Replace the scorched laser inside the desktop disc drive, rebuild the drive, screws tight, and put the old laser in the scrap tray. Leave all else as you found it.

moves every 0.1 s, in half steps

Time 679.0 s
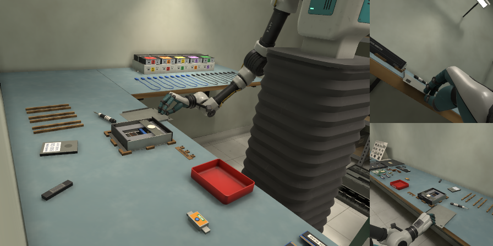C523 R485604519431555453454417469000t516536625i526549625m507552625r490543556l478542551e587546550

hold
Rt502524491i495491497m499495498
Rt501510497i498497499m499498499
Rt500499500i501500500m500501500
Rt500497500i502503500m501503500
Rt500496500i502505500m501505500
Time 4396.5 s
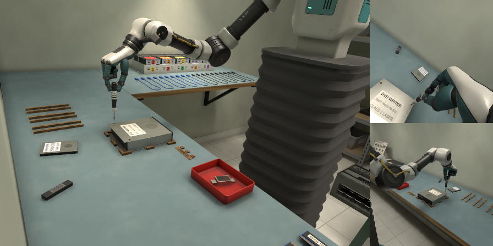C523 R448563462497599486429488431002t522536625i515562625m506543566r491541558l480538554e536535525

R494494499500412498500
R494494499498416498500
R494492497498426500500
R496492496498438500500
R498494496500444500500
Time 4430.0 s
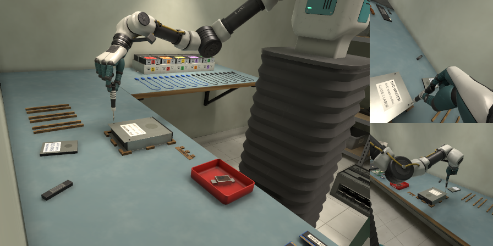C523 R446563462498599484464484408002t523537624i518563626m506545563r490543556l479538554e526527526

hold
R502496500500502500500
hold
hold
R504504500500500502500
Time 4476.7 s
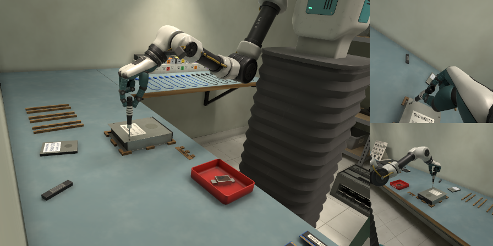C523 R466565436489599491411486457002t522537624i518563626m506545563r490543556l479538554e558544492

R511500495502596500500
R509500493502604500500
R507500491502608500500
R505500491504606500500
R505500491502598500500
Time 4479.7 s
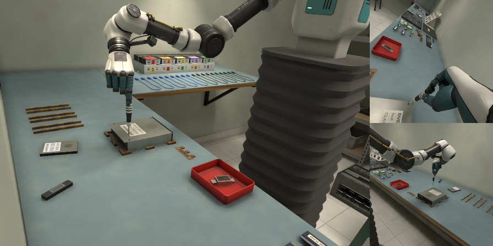C523 R464563434506599487529486405003t522537624i518563626m506545563r490543556l479538554e523521496

R502494498500456500500
R504494498500472500500
hold
hold
hold
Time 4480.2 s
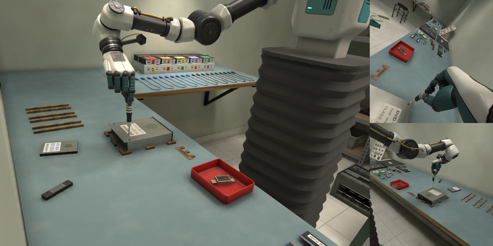C523 R464563433509599488548485414003t522537624i518563626m506545563r490543556l479538554e518511488

hold
R504502500
R504510500
R504510500
R504504500
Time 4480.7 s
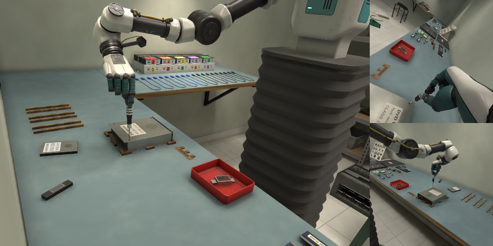C523 R464565434509599489548486414003t522537624i518563626m506545563r490543556l479538554e518511488

hold
R504498500
hold
hold
R504498502502516500500
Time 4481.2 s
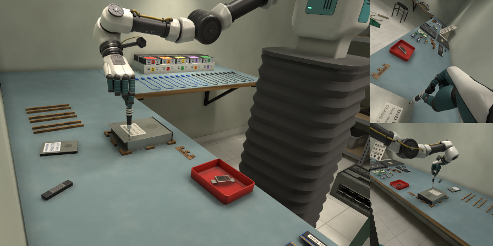C523 R464565433509599489547486413003t522537624i518563626m506545563r490543556l479538554e518511488

R506498503502534500500
R507498505500544500500
R507498505498546500500
R506500505500554500500
R506500505500570500500
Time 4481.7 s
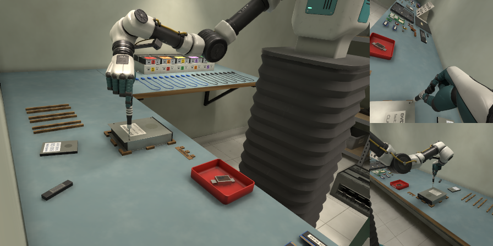C523 R464565435503599487506486401002t522537624i518563626m506545563r490543556l479538554e527527500

R510500503500584500500
R512500503500592500500
R512500503500594502500
R510500501500594502500
R510500499500594502500
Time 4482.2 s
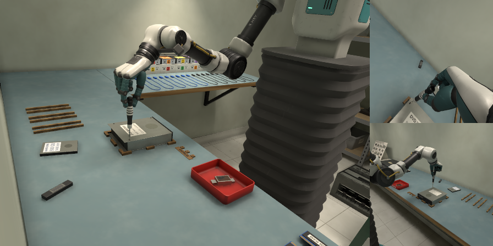C523 R466565436492599488431486429002t522537624i518563626m506545563r490543556l479538554e548542502

R508500499500594500500
R508500497502592500500
R508500497502592500500
R509500495502598500500
R509500493502606500500
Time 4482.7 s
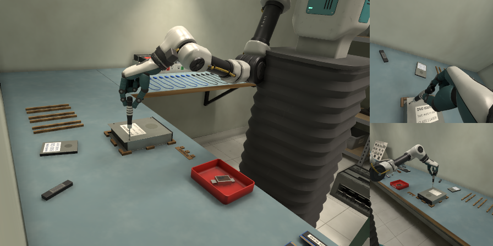C523 R467565435487599497401487506002t522537624i518563626m506545563r490543556l479538554e562541483

R507500491502606500500
R505500491502604500500
R503500490502594500500
R503500492502580500500
R502500496502570500500
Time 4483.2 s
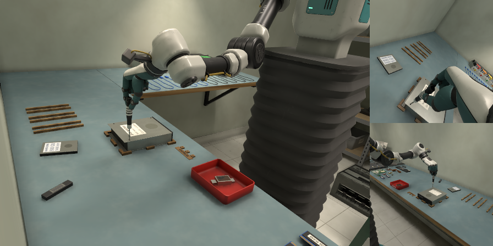C523 R468565433489599508437486577002t522537624i518563626m506545563r490543556l479538554e551526464

R504496498502552500500
R504492500502526498500
R504490502500494498500
R504488504500462500500
R505490507500442500500
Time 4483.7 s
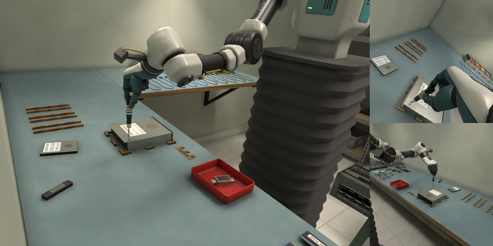C523 R468564434490599509437486576003t522537624i518563626m506545563r490543556l479538554e549522462

R505490507500430500500
R501492506500416502500
R499496508500402502500
R497496508500394500500
R495494507500394502500
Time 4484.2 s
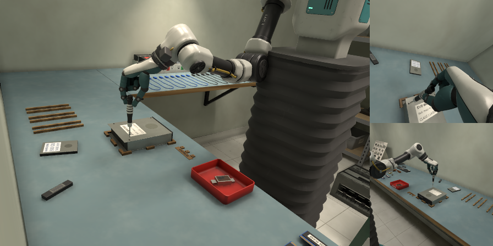C523 R467564435487599498401487504003t522537624i518563626m506545563r490543556l479538554e561539478

R496494504500400502500
R496494502500406500500
R496494500498408500500
R496496500498408500500
R496496500500408500500
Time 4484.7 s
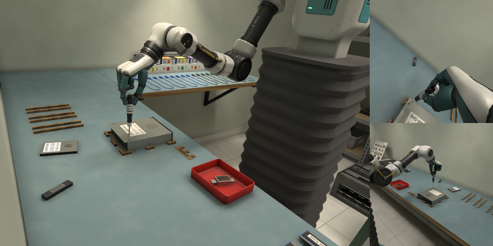C523 R466564435491599489432486428003t522537624i518563626m506545563r490543556l479538554e552543498

R494494497500408498500
R494494497500406498500
R494494495498404498500
R495494495498406498500
R496494496498418498500
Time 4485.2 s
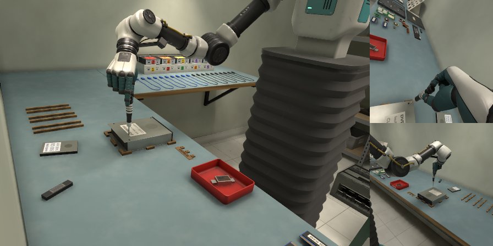C523 R464563434503599486508486401003t522537624i518563626m506545563r490543556l479538554e530530502

R500492496500436498500
R502494496500448498500
R502492496500450500500
R504492498500462500500
R504494498500482500500
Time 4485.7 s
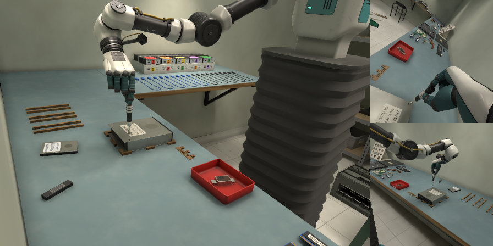C523 R464563433509599489548486413003t522537624i518563626m506545563r490543556l479538554e519513489

hold
hold
hold
R504502500
R506508501
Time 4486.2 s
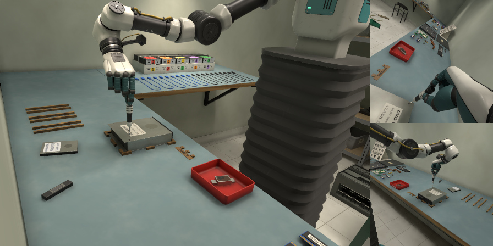C523 R464564434509599489548486413003t522537624i518563626m506545563r490543556l479538554e518511488

R506510501
R504506500
hold
hold
R504498502500518500500
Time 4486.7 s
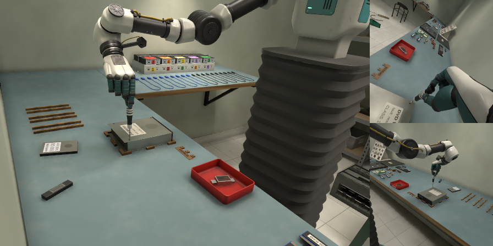C523 R464565433509599489547486413003t522537624i518563626m506545563r490543556l479538554e518511488

R504498504500536500500
R507498507500544500500
R507500505500546500500
R506500505502556500500
R508500503502574500500
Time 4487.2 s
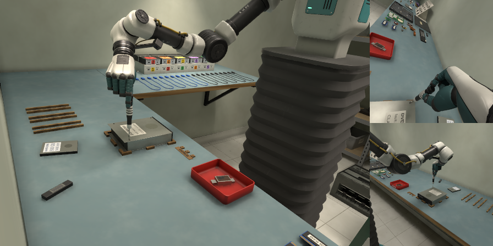C523 R464565435503599487504487401002t522537624i518563626m506545563r490543556l479538554e528527500

R510500503500588502500
R512500503498594502500
R512500503500594500500
R510500501500592500500
R508500499500590502500
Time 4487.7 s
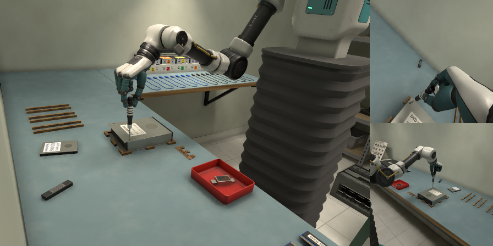C523 R466565436492599488430486430002t522537624i518563626m506545563r490543556l479538554e548542501

R508500499502590502500
R510500497502590500500
R510500497502594500500
R509500495502600500500
R509500493502606500500
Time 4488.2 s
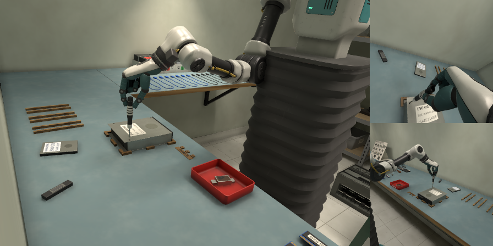C523 R468565435487599498401487507002t522537624i518563626m506545563r490543556l479538554e562541482

R507500491502606500500
R505500491502600500500
R503500490502590500500
R503500494502576500500
R504500496502564500500
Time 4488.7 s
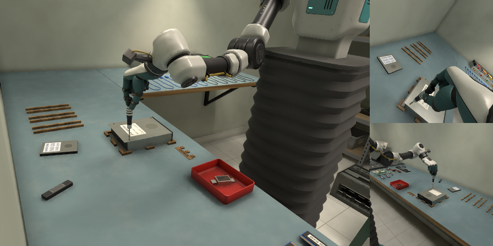C523 R468565434489599508437486576002t522537624i518563626m506545563r490543556l479538554e552526464

R504500496502558498500
R504496498500542498500
R504492500500518498500
R504490502500484500500
R504488504500456500500
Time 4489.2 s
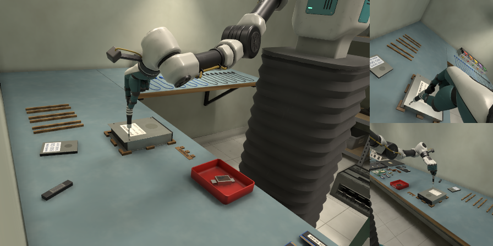C523 R468565433491599510448487584003t522537624i518563626m506545563r490543556l479538554e546517459

R505490507500442500500
R503490506500434502500
R501494506500422502500
R499496506502408500500
R497496508502398500500
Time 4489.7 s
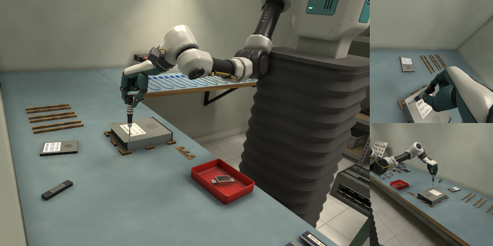C523 R468564435487599502405487529003t522537624i518563626m506545563r490543556l479538554e559536472

R497494508500396502500
R497494506498398502500
R496494504500404502500
R496494502500408500500
R496494500500408500500
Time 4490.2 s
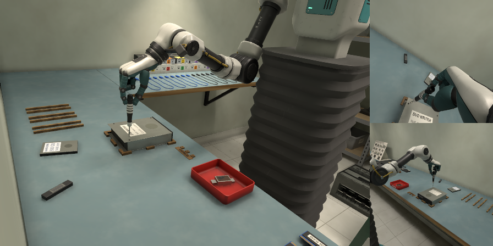C523 R466564436489599491417486445003t522537624i518563626m506545563r490543556l479538554e557543493

R494494499500408500500
R494494497498410498500
R496496498500410498500
R496494496500406498500
R494496495500402498500
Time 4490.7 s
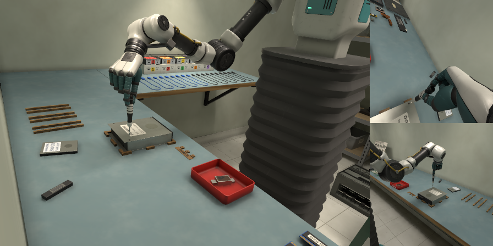C523 R465563435499599487485487402003t522537624i518563626m506545563r490543556l479538554e536535505

R495494495500412498500
R498492496498428498500
R502492496498440498500
R502494496500446500500
R502492498500462500500
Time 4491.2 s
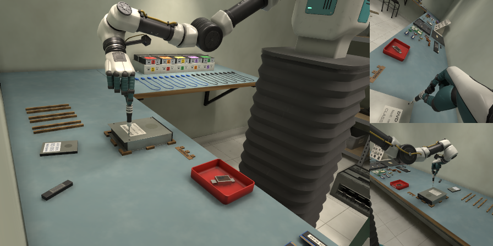C523 R464563434508599488543486411003t522537624i518563626m506545563r490543556l479538554e521517492

R504494500500482500500
hold
R504496500
hold
hold
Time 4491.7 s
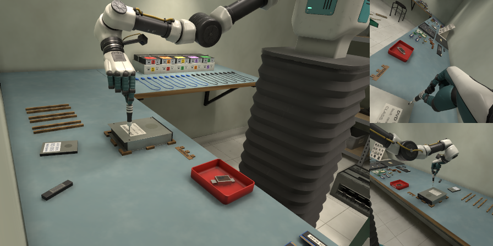C523 R464563434509599488546486413003t522537624i518563626m506545563r490543556l479538554e519513489

R504500498
R504508498502500500500
R504510498
R502506500
hold
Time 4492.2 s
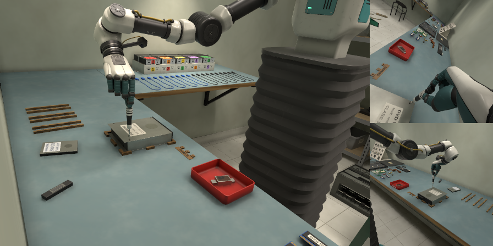C523 R464565433509599489546486412003t522537624i518563626m506545563r490543556l479538554e519512488

R504498500
hold
hold
R504498502500518500500
R504498504500538500500
R505498507500548500500
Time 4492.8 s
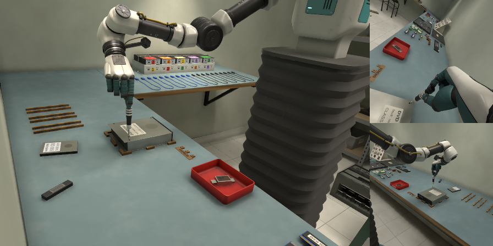C523 R464565434507599488535487407002t522537624i518563626m506545563r490543556l479538554e522519493

R507498505500548500500
R507500505500562500500
R508500503500580500500
R510500503500592502500
R512500503500594502500
